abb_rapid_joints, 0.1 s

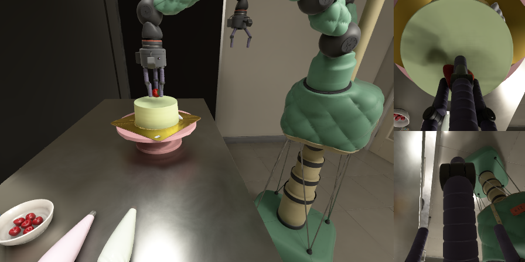R joints -33 26 18 81 -18 67 42, 491 63 352, 0 0 -100, 0 -100 0, 102. L joints 41 35 11 58 -17 63 -50, 494 636 207, 0 0 -100, -26 -97 0, 30. Torso joints 344. Camera -35 1057 376, 56 -70 -44, -78 -63 2
T_ROB_R: MoveAbsJ [-33.0,26.1,18.1,80.8,-18.2,67.3,41.9], vmax, fine, tool0;
T_ROB_R: g_MoveTo 101.9;
T_ROB_L: MoveAbsJ [41.3,34.9,10.7,58.4,-17.0,63.4,-50.2], vmax, fine, tool0;
T_ROB_L: g_MoveTo 29.5;
Set_torso [343.6];

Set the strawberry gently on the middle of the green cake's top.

T_ROB_L: MoveAbsJ [41.5,35.4,11.3,58.6,-17.0,61.8,-50.1], vmax, fine, tool0;
T_ROB_L: g_MoveTo 29.0;
